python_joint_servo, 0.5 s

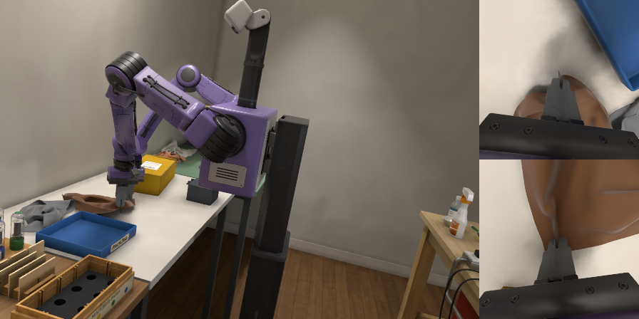R joints 121 3 20 100 -33 -33 118, 474 -132 15, 0 0 -100, 89 45 0, 3. L joints 121 7 40 107 -50 -49 36, 422 45 60, 0 0 -100, 77 63 0, 2. Torso joints 764. Base. Camera -146 1205 554, 15 -96 -22, -97 -19 17
right.servo_j([2.112, 0.045, 0.353, 1.747, -0.573, -0.585, 2.063])
right.gripper.move(0.003)
left.servo_j([2.108, 0.121, 0.693, 1.869, -0.877, -0.852, 0.621])
left.gripper.move(0.002)
torso.move(0.764)
base.move(0.000, 0.000, 0.000)

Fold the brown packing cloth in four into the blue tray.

right.servo_j([2.292, 0.157, 0.408, 1.847, -0.525, -0.742, 1.969])
left.servo_j([2.282, 0.146, 0.797, 1.992, -0.739, -0.958, 0.719])
left.gripper.move(0.003)
base.move(0.000, 0.000, -0.001)
